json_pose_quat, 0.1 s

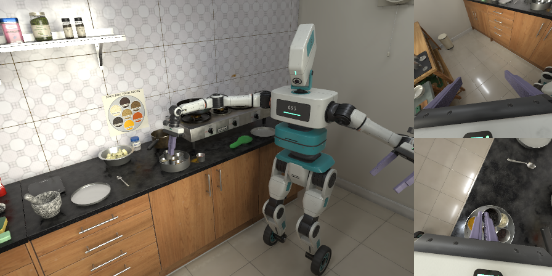R 620 -518 124, 26 -1 -97, 14 -99 5, 6. L 333 528 232, 60 -42 -68, -63 -78 -8, 128. Base. Camera 1439 749 849, -61 -69 -40, -73 68 -6
{"right": {"position": [0.620, -0.518, 0.124], "rotation": [0.014, 0.989, 0.071, 0.131], "gripper": 0.006}, "left": {"position": [0.333, 0.528, 0.232], "rotation": [0.099, 0.858, -0.320, 0.389], "gripper": 0.128}, "base": [0.000, 0.000, 0.000]}

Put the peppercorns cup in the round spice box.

{"right": {"position": [0.621, -0.518, 0.107], "rotation": [0.016, 0.990, 0.054, 0.131], "gripper": 0.000}}
